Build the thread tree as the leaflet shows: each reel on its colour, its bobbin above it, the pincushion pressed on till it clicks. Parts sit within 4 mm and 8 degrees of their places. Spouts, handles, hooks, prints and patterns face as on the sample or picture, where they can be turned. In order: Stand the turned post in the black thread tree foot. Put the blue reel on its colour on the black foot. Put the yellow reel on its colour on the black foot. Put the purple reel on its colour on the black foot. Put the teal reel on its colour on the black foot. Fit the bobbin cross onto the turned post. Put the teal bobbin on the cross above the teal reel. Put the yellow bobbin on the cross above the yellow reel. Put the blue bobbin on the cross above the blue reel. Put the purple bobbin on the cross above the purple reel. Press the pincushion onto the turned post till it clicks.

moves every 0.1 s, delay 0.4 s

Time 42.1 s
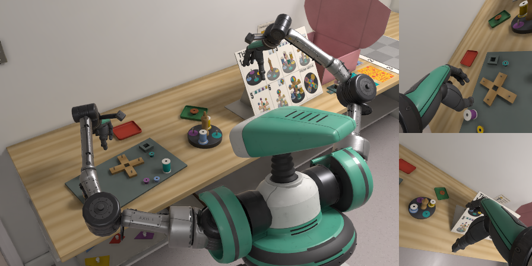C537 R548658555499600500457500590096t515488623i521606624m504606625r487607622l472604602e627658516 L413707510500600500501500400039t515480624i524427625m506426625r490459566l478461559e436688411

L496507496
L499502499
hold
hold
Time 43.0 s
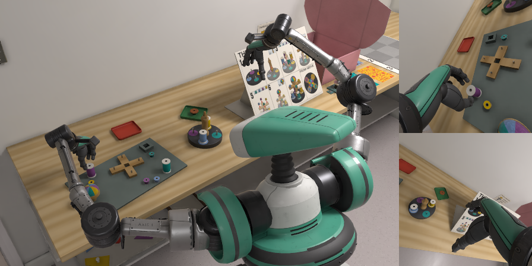C537 R548658555499600500457500590096t515488623i521606624m504606625r487607622l472604602e627658516 L398720500500600500490500401039t515480624i524427625m506426625r490459566l478461559e436692408

L501505500
L500505500
L500505500
L500505500
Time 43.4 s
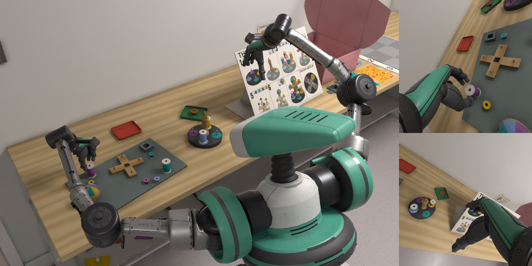C537 R548658555499600500457500590096t515488623i521606624m504606625r487607622l472604602e627658516 L398722500500600500490500401039t515480624i524427625m506426625r490459566l478461559e436692408

L500504499
L501504500
hold
L500501500
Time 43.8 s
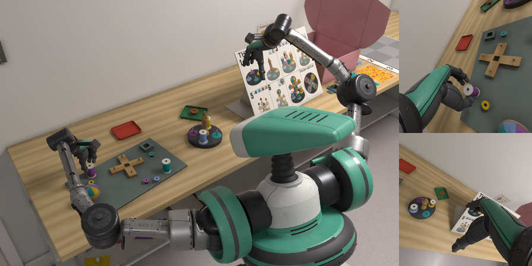C537 R548658554499600500457500590096t515488623i521606624m504606625r487607622l472604602e627658516 L398724501500600499490499401039t515480624i524427625m506426625r490459566l478461559e435693408

hold
hold
Lt500497500i500503500m500502500
Lt500492500i500505500m500508500
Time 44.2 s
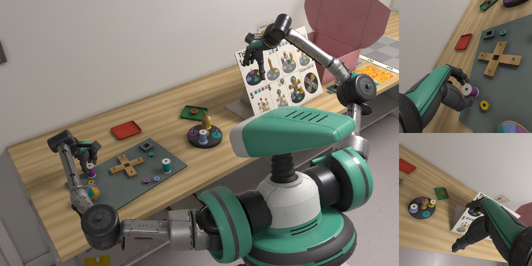C537 R548658555499600500457500590096t515488623i521606624m504606625r487607622l472604602e627658516 L398726501500600500490500401039t515480624i524427625m506426625r490459566l478461559e435694407

Lt500490500i500505500m500511500
Lt500496500i500505500m500505500
Lt500497500i500505500m500504500
Lt500496499i499502499m500502499
Lt501487496i499505498m500506497r500500497l501499498
Lt502480493i498508497m500509496
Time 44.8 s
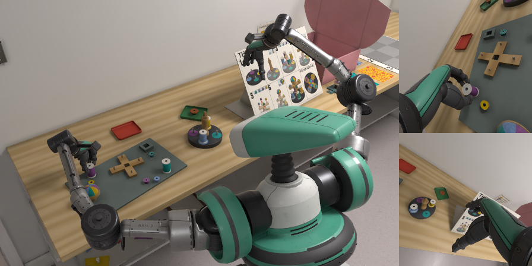C537 R548658555499600500457500590096t515488623i521606624m504606625r487607622l472604602e627658516 L398726501500600500490500401027t515474624i524431625m506433625r490459566l478461559e435694407

L501498500t502479493i499510497m500510496r500500497l501500497
L502492500t502479493i499511497r500500497l500500498
L505485503i499512497m499511496l500500498
L514478509500501500500r500500497l500500498e501492505
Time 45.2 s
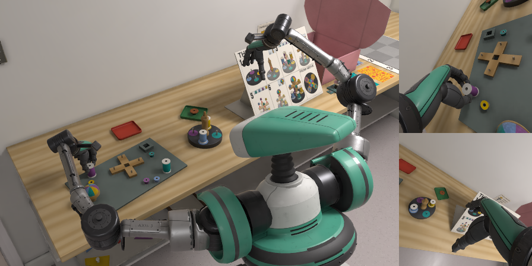C537 R548658555499600500457500590096t515488623i521606624m504606625r487607622l472604602e627658516 L398726501500600500490500401023t515472624i524433625m506436625r490459565l479461559e435694407

L524475515i498511497m500510496l500499498e501489507
L534477521500501500500t503481494i498510497m500508497r500499497l500499498
L540482526t503482494i498509497l500499498
L543486528500501500500t502483495m500507497r500499498l500499498
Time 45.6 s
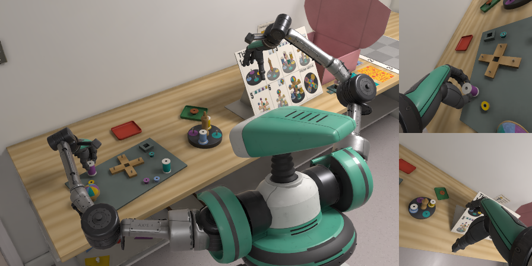C537 R548658554499600500457500590096t515488623i521606624m504606625r487607622l472604602e627658516 L399723501500600500490500401021t515470623i524434625m506436624r490459561l479460556e436693408

L544488528500502499500t502484496i499509498r500499498l500499498
L544490528m500507498
L545492528501501500500i499508498r499499499e503492520
L545494528501501500500t502485496r499499499e504492520
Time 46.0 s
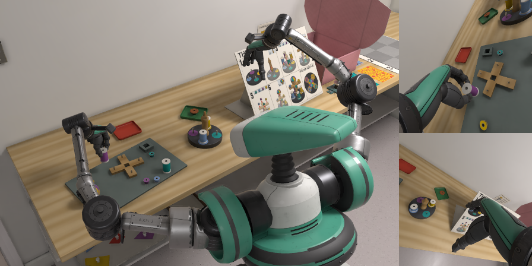C537 R548658554499600500457500590096t515488623i521606624m504606625r487607622l472604602e627658516 L412714510500600499489499401021t515471623i524434625m506437625r490459558l478459553e436689412

L545495528t502486496m500506498e506491524
L545496529500501500500t502487496i498507498
L545496528500502500500t501488496
L545500528m500505498
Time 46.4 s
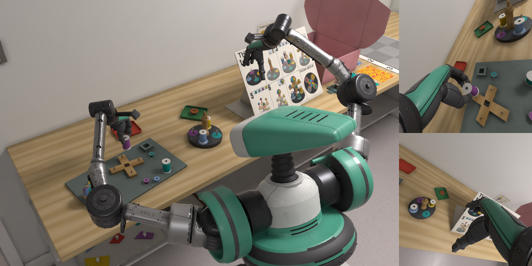C537 R548658554499600500457500590096t515488623i521606624m504606625r487607622l472604602e627658516 L431709522500600500486500401021t515471624i524434625m506436625r490458556l478458551e437687420

L544499529501501500500t501488497
L545500529501501500500t501487496m500506497e514493528
L545501528t501485496i499508498e517491530
L545503528500501500500e520494532
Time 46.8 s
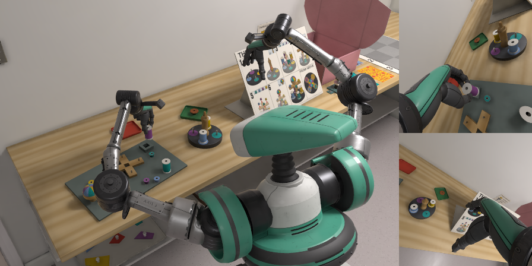C537 R548658554499600500457500590096t515488623i521606624m504606625r487607622l472604602e628657515 L451708535500600499484499401021t515471624i524433625m506436625r490457556l478458551e440684432

L544504528501502500500m500507498e521496530
L540509524t502483495i499509498e520499528
L534511520t502481494i499510497m499509497e517502522
L523511515t502483495i499509498m499508497e512503515
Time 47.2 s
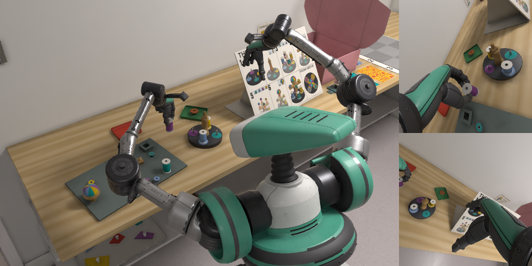C537 R548658555499600500457500590096t515488623i521606624m504606625r487607622l472604602e627658516 L470708547500600499483500401021t515471624i524434625m506436625r490457556l478458551e446681445

L513509508t502486496i499508498m500507497e507502509
L505506503500501500500t502487496m500506497e503502503
Lm500506498
Li498507498
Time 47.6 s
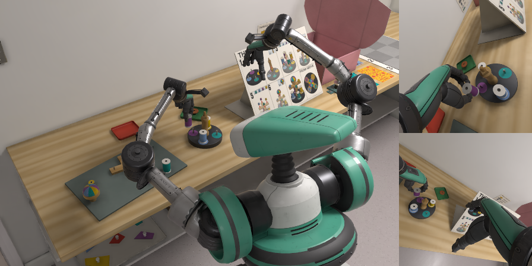C537 R548658555499600500457500590096t515488623i521606624m504606625r487607622l472604602e627658516 L487711558500600500481500402021t515470624i524433625m506436625r490457556l478458551e455680457

hold
hold
hold
L500499499501500500500
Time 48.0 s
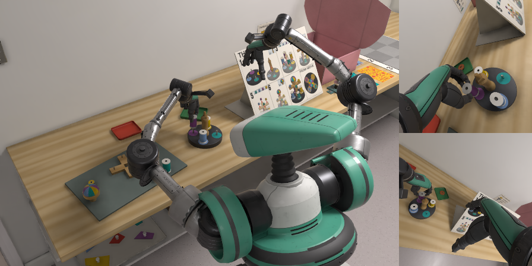C537 R548658554499600500457500590096t515488623i521606624m504606625r487607622l472604602e627657515 L491714561500600500481500402021t515471624i524433625m506436625r490457556l478458551e457681459

L500501499
L499503499502500500500
L499504499
L499504499
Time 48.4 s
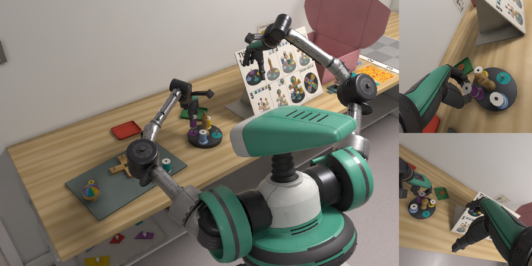C537 R548658555499600500457500590096t515488623i521606624m504606625r487607622l472604602e628657516 L491714561500600500481500402021t515471624i523433625m506436625r490457556l478458551e457681459

L500504500
L500505500t500487497i499508498
L500505500
L500505499
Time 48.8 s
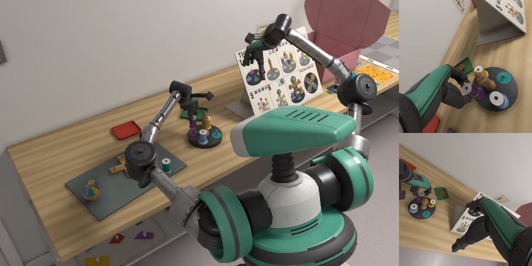C537 R548658555499600500457500590096t515488623i521606624m504606625r487607622l472604602e628657516 L490716561500600502481502402021t515471624i523433625m506436625r490457556l478458551e456682458

L500505499
L500505500t501488496i499507498
L500505500m500505498
L501505500t501489497i499506498
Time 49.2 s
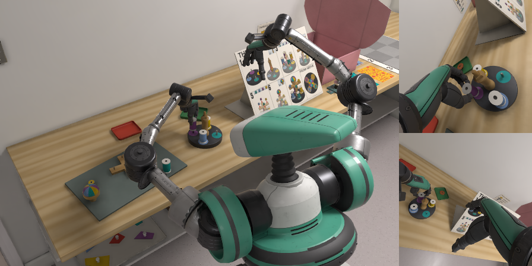C537 R548658555499600500457500590096t515488623i521606624m504606625r487607622l472604602e628657516 L490718561500600502480502402021t515471624i524433625m506436625r490457556l478458551e455683458

L500505500t501488497
L500505500t502487496i499507498m500506497
L500505499t502485496
L501504499t502484495i499509498m500508497
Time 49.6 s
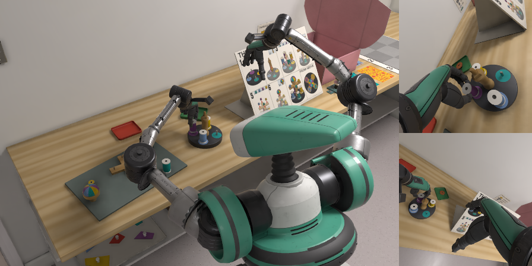C537 R548658555499600500457500590096t515488623i521606624m504606625r487607622l472604602e627657515 L490720561500600502481502402021t514471624i524434625m506436625r490457556l478458551e455684458

Lt502483495
L500500500i499510498
hold
Lt501484495
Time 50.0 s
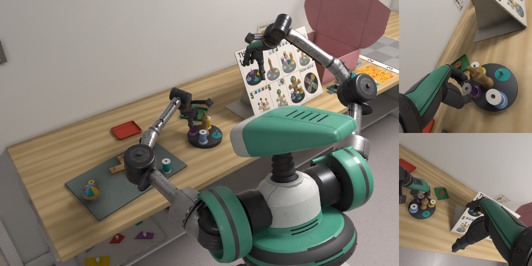C537 R548658555499600500457500590096t515488623i521606624m504606625r487607622l472604602e627657515 L490723561500600502480502402021t515471624i524434625m506436625r490457556l478458551e455685458

Lt501492498i499505499m500504499
Lt501500500i499500500m499500500
Lt500501500i500499500m500499500
Lt500501500i500498500m500498500
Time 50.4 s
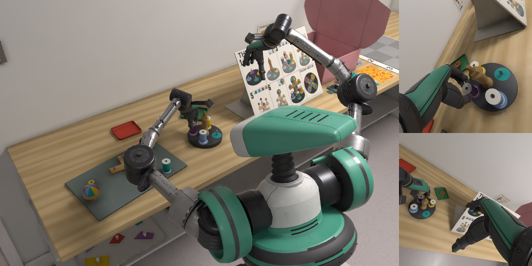C537 R548658555499600500457500590096t515488623i521606624m504606625r487607622l472604602e628657516 L490723561500600502481502402021t515471624i524434625m506437625r490457556l478458551e455685458

Lt500502500i500498500m500498500
Lt500502500i500497500m500497500
Lt500504500i500497500m500497500
Lm500496500r500502504l501502502
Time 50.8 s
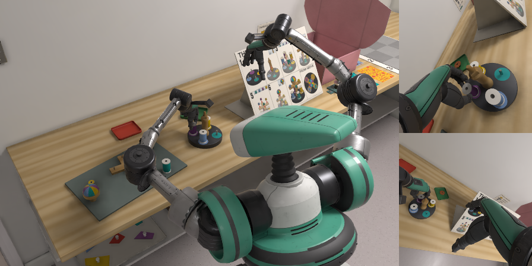C537 R548658555499600500457500590096t515488623i521606624m504606625r487607622l472604602e628657516 L490723561500600502480502402024t515472624i524433626m505435625r490457556l478458551e455685458

Lr500501504l501503503
Lm501498500r500502507l500501504
L500495500t501501501m501499500l500501503
L500489500r500500504
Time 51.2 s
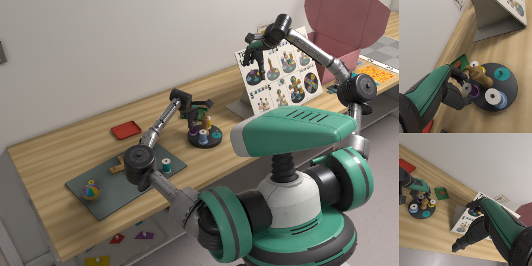C537 R548658555499600500457500590096t515488623i521606624m504606625r487607622l472604602e628657516 L490723561500600502480502402030t514476624i524429626m506432625r490457556l478458551e455685458

L499483496500502500500m500499500r500500502l501500502
L496480489500505500500r500500502l501500502
L491479478500509500500t500503500i500498500m500497500r500500502e487493482
L485482466500513500500l500500502
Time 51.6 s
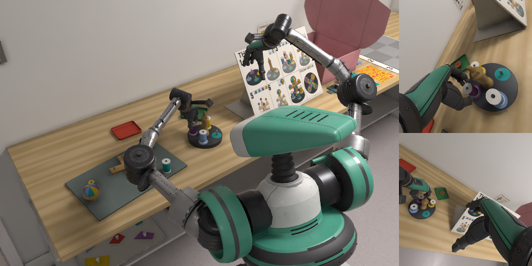C537 R548658555499600500457500590096t515488623i521606624m504606625r487607622l472604602e628657516 L490722561500600502481502402034t515477624i524428626m507429625r490460563l478461556e455685458

L480487456500516500500
L478492451499517500500l500500502
L478496450499517500500
L479500450499517500500
